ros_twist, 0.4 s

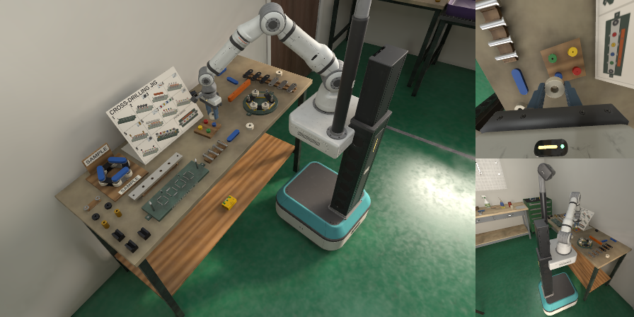R 459 417 101, 1 1 -100, 100 2 1, 38. Base. Camera -546 1135 1136, 51 -43 -75, -71 -70 -8

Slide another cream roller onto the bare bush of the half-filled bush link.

twist: {linear: {x: 0.008, y: -0.235, z: -0.006}, angular: {x: 0.00, y: 0.00, z: 0.00}}
gripper: {position: 0.028}
cmd_vel: {linear: {x: 0.000, y: 0.000}, angular: {z: 0.000}}
